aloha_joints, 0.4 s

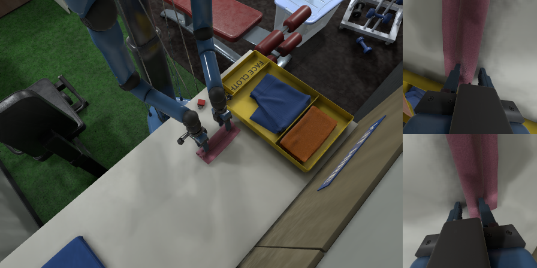R joints -15 -9 92 -5 -65 -73, 430 -142 22, 31 0 -95, 95 -1 31, 42. L joints -34 -2 84 -9 -66 -54, 430 20 23, 31 -4 -95, -95 0 -31, 44. Torso joints 812. Base. Camera 783 -437 1206, -31 26 -91, 70 71 -4
[-0.591, -0.028, 1.468, -0.159, -1.158, -0.946, 0.47, -0.257, -0.156, 1.598, -0.089, -1.140, -1.282, 0.44, 0.812, 0.000, 0.000, 0.000]

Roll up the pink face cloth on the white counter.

[-0.591, -0.024, 1.451, -0.162, -1.146, -0.943, 0.47, -0.257, -0.157, 1.588, -0.090, -1.127, -1.281, 0.44, 0.812, 0.000, 0.000, 0.000]
